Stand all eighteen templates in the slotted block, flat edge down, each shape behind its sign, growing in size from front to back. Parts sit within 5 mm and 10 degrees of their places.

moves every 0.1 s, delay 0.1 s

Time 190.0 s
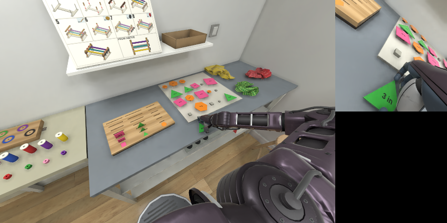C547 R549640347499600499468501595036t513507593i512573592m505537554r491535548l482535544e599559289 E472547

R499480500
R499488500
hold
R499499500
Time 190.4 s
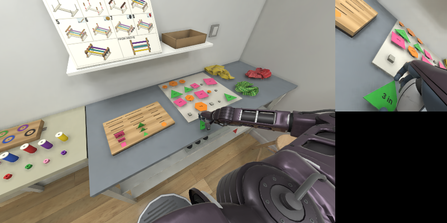C547 R549633347499600499468501595036t513507593i512573592m505537554r491535548l482535544e601559285 E472547

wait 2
R496496501501502500500
R491493503501506500500
R484489507500510500500
R479488510499514500500
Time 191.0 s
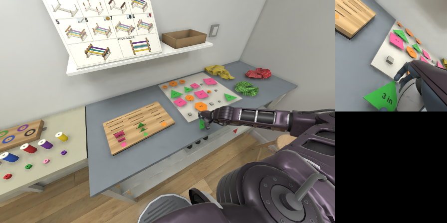C547 R547632348499600500471500596036t513507593i512573592m505537554r491535548l482535544e600559286 E472547

R475488512500517500500
R471489514501520499500
R470491515501521499500
R470494514500521500500
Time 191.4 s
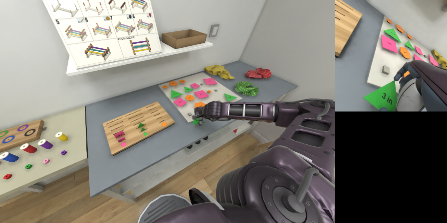C547 R538627353499600500493500600036t513507593i512573592m505537554r491535548l482535544e594557297 E472547

R470496514500521500500
R470497514500521500500t498506499
R470499514500521500500
R470500513500521500500
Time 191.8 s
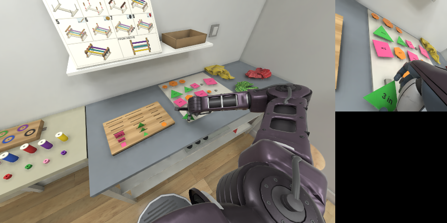C547 R527625358499600500522500598036t513507593i512573592m505537554r491535548l482535544e581556312 E472547

R470500514500521500500e453494530
R470501514500521499500
R470502515500521499500t501506499i501492500
R470504513500521500500e443486519
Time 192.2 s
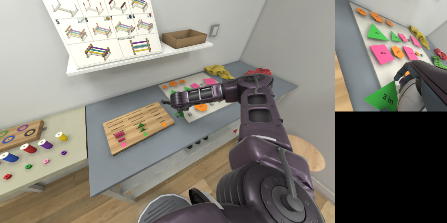C547 R515626364499600500549500587036t511507593i512573592m505537554r491535548l482535544e562554323 E472547

R471505514501521500500e441486515
R472508514501521499500e444497510
R474510512500519500500e451505506
R477512510500516500500e456510503
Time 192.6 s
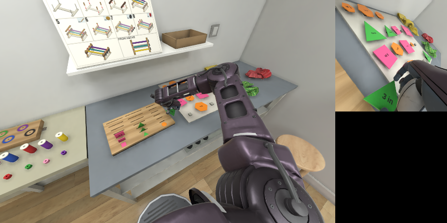C547 R504628370500600500572500569035t512507593i513573593m505537554r491535548l482535544e540550329 E472547

R483510508500512500500
R488509504500508500500
R494505501
R498502500501501500500
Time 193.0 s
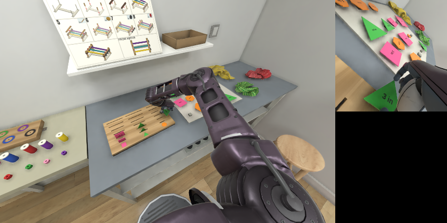C547 R496633374500600500584500554035t512507593i513573593m505537554r491535548l482535544e526555329 E472547

R500499499
hold
hold
R499501499
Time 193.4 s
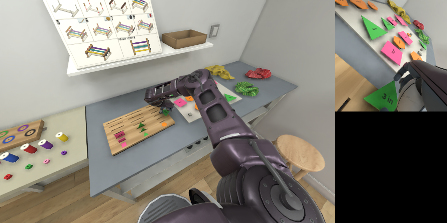C547 R496634374500600500584500554035t512507593i513573593m505537554r491535548l482535544e525556329 E472547

R499504498e495499500
R499505498t502506499e493497500
R499504499e494497500
R499503499
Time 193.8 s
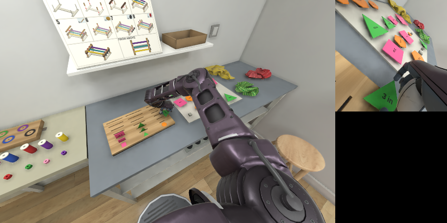C547 R496635374500600500584500554035t512507593i513573593m505537554r491535548l482535544e524555329 E472547

hold
R500501499
R500500499
hold
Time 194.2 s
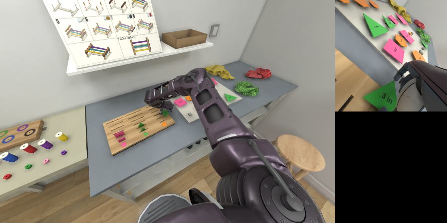C547 R495636374500600500584500554035t513507593i513573593m505537554r491535548l482535544e523555329 E472547

hold
hold
hold
R500499498
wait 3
R499499499499500500500t499503500i500496500
Rt499500500i500499500
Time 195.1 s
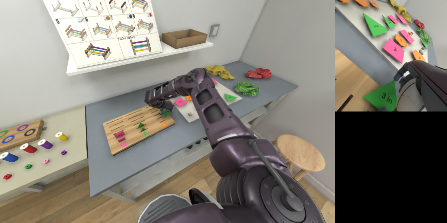C547 R496636374500600500584500554035t513507593i513573593m505537554r491535548l482535544e523555329 E472547

Rt500497503i500502503
R500499499t500495504i500505505
Rt500495505i500505505m500500502r500500501l500500501
R500498499t500498503i500502503m500499505r500500503l500498502
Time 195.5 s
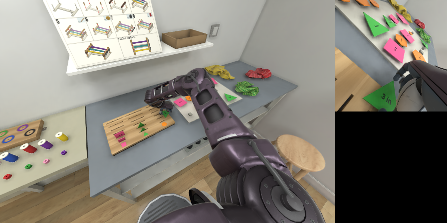C547 R495636374500600499584500554039t513504595i512575596m505537554r491535548l482535544e523555329 E472547

R500496499m500500505l500498503
R499493499t499499501m500500504r500500503
R499485499t500499500
R500479499m500500502r500500502l501500501e502484500
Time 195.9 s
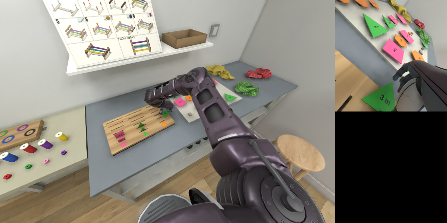C547 R496635374500600499584500554042t513502599i512577599m505537559r491535551l482533547e523554329 E472547

R500483499m500500502l501500501
Ri500499500r500500502l501500501
Rm500500502l500500501
R500499499l500500502
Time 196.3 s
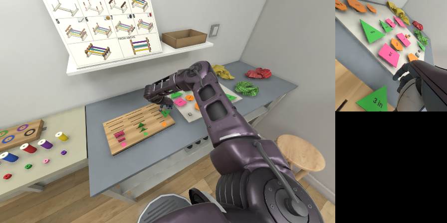C547 R496629374500600500584500554043t513502598i512577599m505537561r491535553l482533548e524549329 E472547

hold
Rt500500501i500501501
Rt500498503i502504504m500500510r500499501
Rt501493505i504509505m499511528
Rt502490504i506509504m499537540
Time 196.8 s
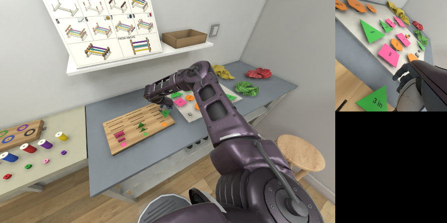C547 R496629374500600499584500554044t513501599i513578601m505537565r491535555l482533550e524549329 E472547

Rt501492502i505507502m500549532
Rt500496501i504503501m501538515
Rt498497500i502502500m501522502
Rm501509499
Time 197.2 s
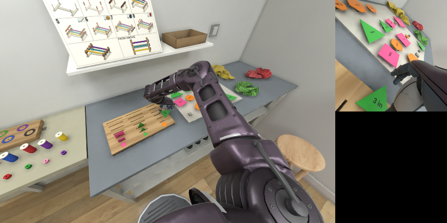C547 R496629374500600499584500554081t514491604i519589604m504580606r491534555l482533550e524549329 E472547

hold
hold
R500499499499501502500t500511501i500488501m500488500
R501499500498501504500t500516501
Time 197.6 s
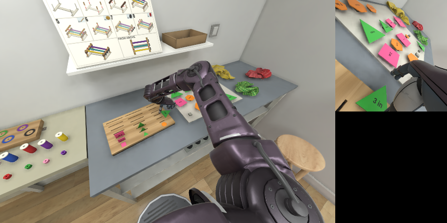C547 R496629374500600499584500554081t513489603i520589604m505589605r491534555l482533550e524549329 E472547

R504499502496500507500t500515501i500487500m500488500
R506499503494500510500t500512500i500489500m500488500
R507499503493500513500t500513500i500488500m500488500
R507500503492500514500t500513500i500488500m500488500
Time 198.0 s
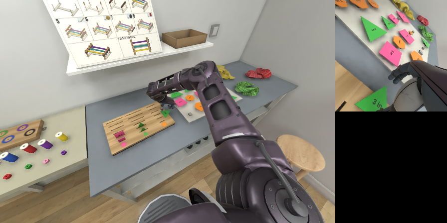C547 R497629374491599494584510553055t513506605i520574605m505574605r491534555l482533550e529549329 E472547

R507500503492500514500t500512500i500488500m500488500
R508500504491500514500t500510500i500489500m500489500
R507502503492500513500t500503499i500497499m500497499
R506503503493500511500t500502500i500496500m500496500
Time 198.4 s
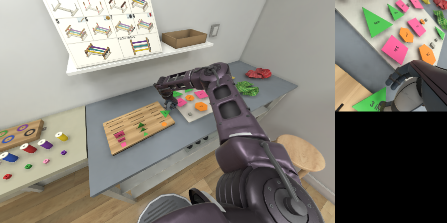C547 R499629376472595483580533550026t513520605i520559606m505559606r491534555l482533550e538551329 E472547

R504503501495500508500t500502499m500498499
R503503500497500506500t500507498i500495499m500495499r500500498l500501498
R501502500t500501500i500499500m500499500r501500500l501500500
Rt500504500i500498500m500498500r500500499l500500499
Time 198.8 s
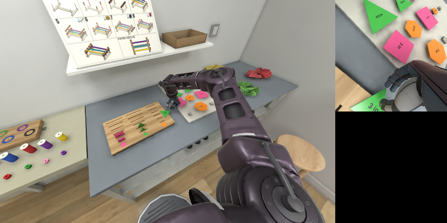C547 R500630377461589476575546547018t513524604i520555605m505555605r491534555l482533550e542554329 E472547

Rt500498501i500501501m500501501r500500501l500500501
Ri500501500l500500501
hold
R499500498500499500500t500494500i500506500m500505500
R497503497499497500500i500505500m500505500
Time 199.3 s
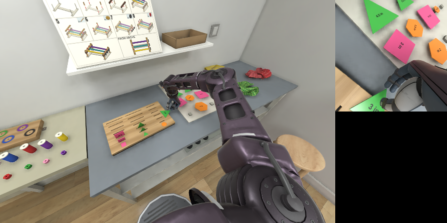C547 R501631377460588475575547547018t513524604i520555605m505555605r492534555l482533550e542554329 E472547

R496506496499497500500
R496508496
R496508496
R495507495
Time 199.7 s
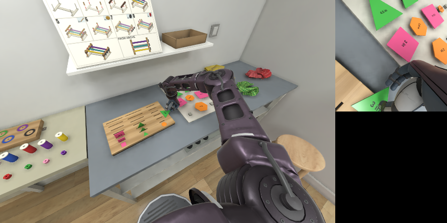C547 R499633376461588473573547549028t513519604i520560605m505560605r492534555l482533550e541555329 E472547

R493505494
R493504494
R494503495
hold
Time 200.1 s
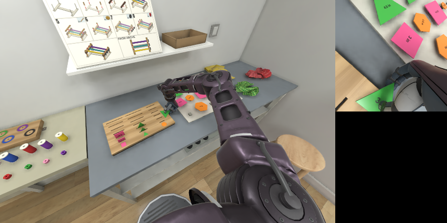C547 R497635374461588473573547549028t513519604i520560605m505560605r492534555l482533550e540557329 E472547

hold
hold
R500499500t500504501i500495500m500495500
R500500500501499500500
R500499500t500505500i500495500m500495500
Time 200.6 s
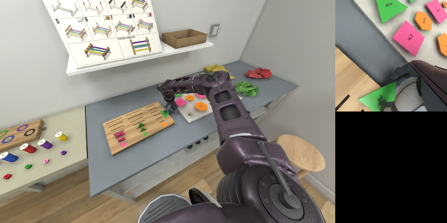C547 R497636374461588473573547549027t513519604i520559605m505559605r492534555l482533550e539557329 E472547

R501498500t500506500i500495500m500495500
R501497500t500507500i499500500m500495500
R501496500i500501500m500495500
R501496500m500499500
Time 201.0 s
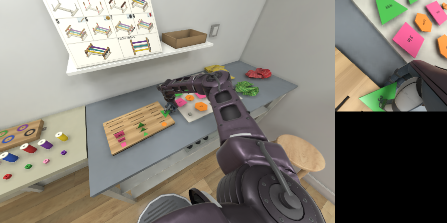C547 R497635374461588474573547550018t512523605i520554606m505552606r492534555l482533550e540557329 E472547

R501495500t501508498i500495499m500498499
R500494499t501509497i499493499m500497498r500500498l500500498
R500493498t501509497i499493499m500495498l501500498
R499491498t500505498m500497499r500500497
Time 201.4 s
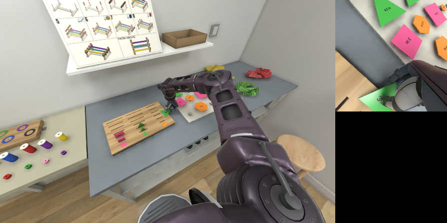C547 R497634375461588474573547550009t513529604i520552605m505550605r492534555l482533550e540556329 E472547

R498490498t500504499i500497499m500497499l501500498
R497491498t500505499i500497499r500500498
R497493497t500504499m500498499r500500498l500500498
R495492495t500505498i500497499m500497499r500500498l500500498
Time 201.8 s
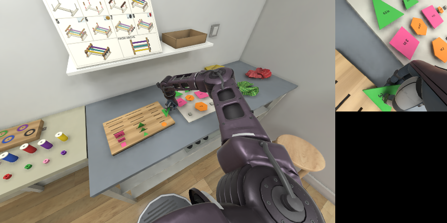C547 R497630374461588474573547550002t513533603i519548604m505547604r492534552l483533547e541554329 E472547

R493489494r500500498
R494485495i499497499m500497499r500500498l500500498
R497483497r500500498
R499488499t500505499r500501498l500501499
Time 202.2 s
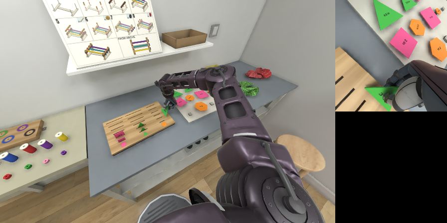C547 R495627373461588474573547550000t513534603i520547604m506546604r492534550l482533545e541551329 E472547

R500494499m499497499l500501499
Rt500506498i500497499
Rr500501499l500501499
Rt500507498i500496499m500496499
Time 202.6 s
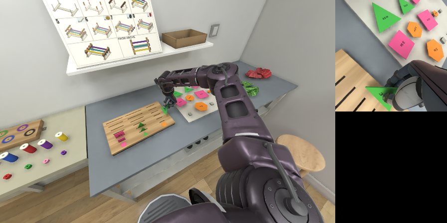C547 R495624373461588474573547550000t512534603i519547604m505546604r492535548l482534544e542550329 E472547

R498499498500499500500t500504499i500497500m500497499
R496499498500496499500t500503499i500498500m500498499r499501499
R492498497500492499500t500502499m500499499e494496500
R488497495500488499500r500501500
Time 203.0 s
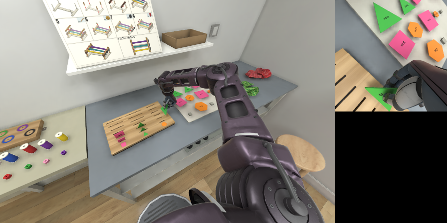C547 R494623373462588473572547551000t512533603i520546605m505545604r492535547l482535543e541550329 E472547

R484496494500485499500m500499500r500500501l500500501
R482495493500482499500t500503500r500500502
R481495493500481499500t500502500i500499500r500499502
R480495493500480499500l501500501
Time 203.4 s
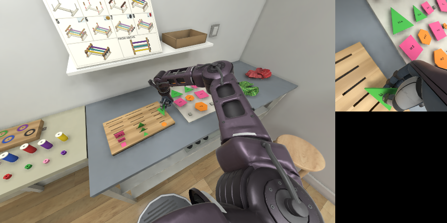C547 R489622371469589466561546564000t512533604i520546604m505546604r492536548l482535544e537549329 E472547

R480496493500480499500
R480496493500480499500r500500501l501499501
R481496493501481499500l500499501
R481496493501481499500
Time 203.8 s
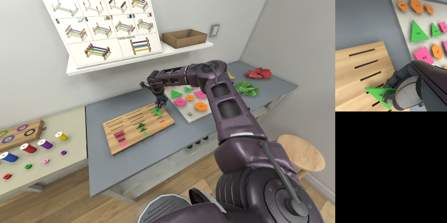C547 R481621368481589459542545579001t512533604i520546605m505546604r492535549l482534545e532548329 E472547

R480497492501480499500l500500501
R480498492501480499500
R480499492501481499500
R480500492501481499500
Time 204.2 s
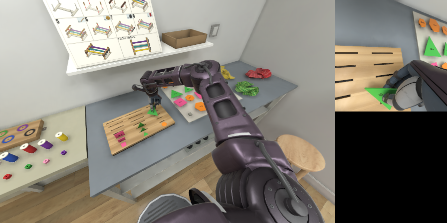C547 R474620365494590456520544588001t512533604i520546605m505546604r492535550l482534546e527548329 E472547

R480500492501480499500
R481501492501480499500
R481502492501480499500
R481504492501481499500
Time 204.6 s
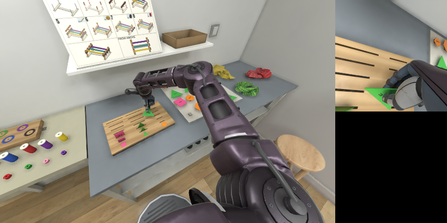C547 R467620363508590458496543590001t512533604i520546605m505546604r492535550l482534546e522549329 E472547

R480504492501481499500
R481505492501481499500
R481505491501480500500
R481505491501480500500
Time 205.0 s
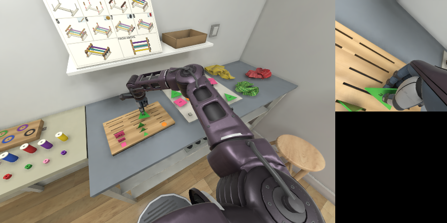C547 R460622360520591463473542587001t512533604i520546605m505546604r492535550l482534546e516551328 E472547

R482505492501481500500
R484506493501484499500
R487506494501487500500
R490506495501491500500
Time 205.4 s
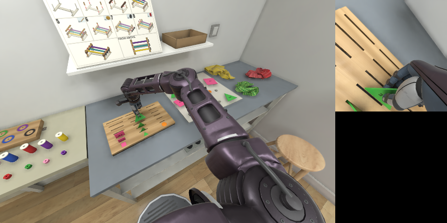C547 R453625358529591470452541577001t512533604i520546605m505546604r492535550l482534546e511554327 E472547

R495504496501495500500
R498502498
hold
hold
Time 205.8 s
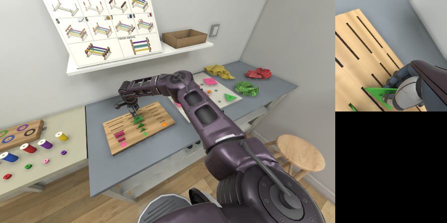C547 R451627357532591474445541573001t512533604i520546605m505546604r492535550l482534546e509555326 E472547

hold
R500500498498503498500
R501501497497507496500
R500502497497506497500
R500502498
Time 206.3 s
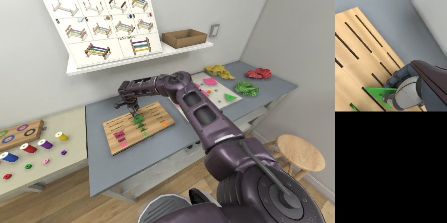C547 R451627356533590470449543574001t512533604i520546605m505546604r492535550l482534546e507556326 E472547

R500502499
R500502499502500500500
R501501496507500503500e509490503
R501499492512500507500
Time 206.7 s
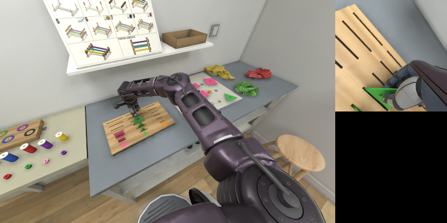C547 R451628356533589469451544575001t512533604i520546605m505546604r492535550l482534546e507557326 E472547

R503498491515500510500
R504498490516500511500
R504499491516500511500
R504501491515500511500
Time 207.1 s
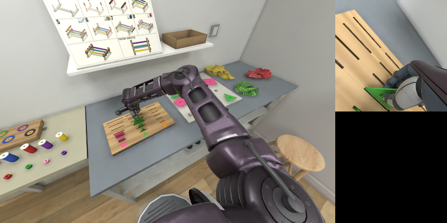C547 R452628354522597486448524582001t512533604i520546605m505546604r492535550l482534546e514551328 E472547

R505503492514501512500
R507504493512501513500
R505505496507500510500
R502504498502500506500t502502500r500500501
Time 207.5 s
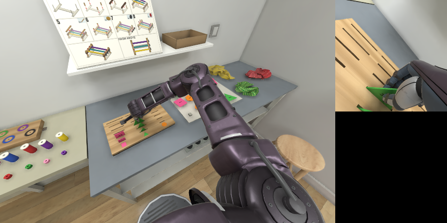C547 R453629352506600505446499584001t512533604i520546605m505546604r492535550l482534546e522551329 E472547

R500502499
hold
Rt501503499
Rt500503499m500498500
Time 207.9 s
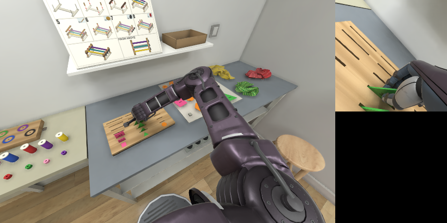C547 R454631352500600507446494584001t513532604i520546605m505546604r492535551l482534546e525554329 E472547

hold
Rt500501500m500499500
R499499499t501500500i500499500m500500499
Rt500498500i500502500m500503499
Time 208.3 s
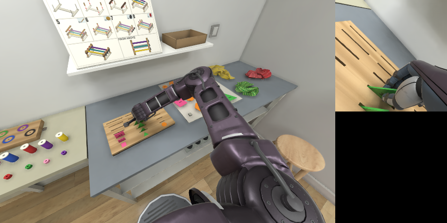C547 R454631352501600507446494584001t513532604i520546605m505546605r492535551l482534546e525554329 E472547

Rt500496500i500505500m500505500
Rt500496500
Rt500496500r500500501l500500501
Rm500502500r500499503l500499502
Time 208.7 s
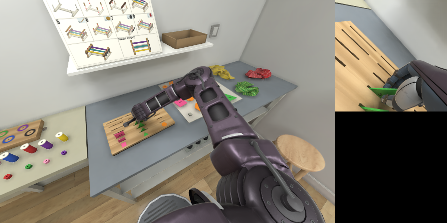C547 R454631352501600507446494584008t513529605i520550605m505550605r492535551l482534546e525554329 E472547

Ri500501500r500498503l500499503
Rm500501500r500499503
hold
R500498499l501500501
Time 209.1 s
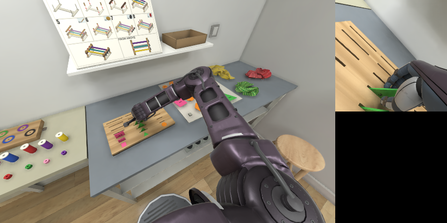C547 R454631352501600507446494584012t513527604i520551605m505552605r492534554l482533549e525554330 E472547

R500496499r500500501
R500493499
R499491499
R499490499t500488500i500513500m500513500
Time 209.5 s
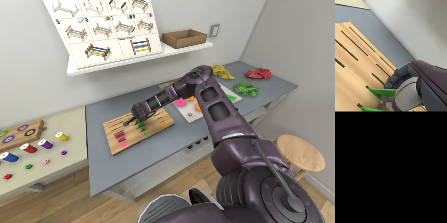C547 R454629352501600507446494584012t513527604i520551605m505552605r492534555l482533550e525553329 E472547

R499489498t500476500i500524501m500524501
R500487498t500477500i500523500m500523500
R500484499m500514500
R500481499t500491499
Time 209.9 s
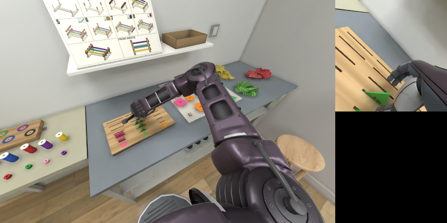C547 R454624352500600507446494584053t513508605i520574606m505574605r492534555l482533550e526550329 E472547

R500480499e503483498
R500484499t500498500
hold
R500497499t500501500
